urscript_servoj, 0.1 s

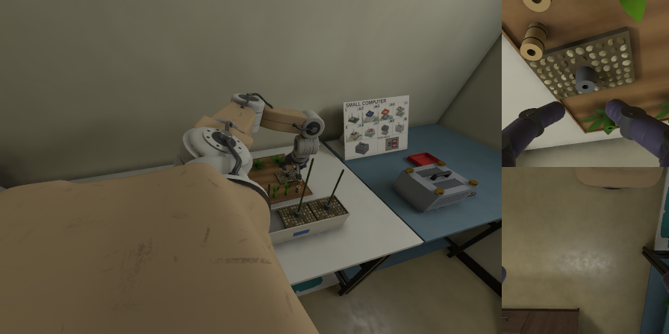R joints 126 22 -103 104 -84 32 80, 366 -182 307, 0 0 -100, 0 100 0, 126, tips 0 -74 146, 0 74 147. L joints 64 72 -76 86 -76 -37 88, 352 641 83, 11 49 -87, -97 23 0, 33, tips 0 25 146, 0 -25 147. Torso joints 517. Base. Head 77 40. Camera 39 85 615, 17 74 -65, 97 -23 0
servoj([2.2058, 0.3862, -1.7909, 1.8115, -1.4584, 0.5562, 1.3936]) # right
rq_move(0) # right
set_thumb([0.000, -0.074, 0.146]) # right
set_index([0.000, 0.074, 0.147]) # right
servoj([1.1198, 1.2641, -1.3291, 1.4976, -1.3349, -0.6473, 1.5353]) # left
rq_move(188) # left
set_thumb([0.000, 0.025, 0.146]) # left
set_index([0.000, -0.025, 0.147]) # left
set_torso([0.517])
set_base([0.000, 0.000, 0.0000])
set_head([1.3418, 0.7057])

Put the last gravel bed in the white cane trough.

servoj([1.0739, 1.2480, -1.3479, 1.4161, -1.2179, -0.6374, 1.4483]) # left
set_index([0.000, -0.024, 0.147]) # left
set_base([0.000, 0.000, 0.0001])
set_head([1.3403, 0.7060])
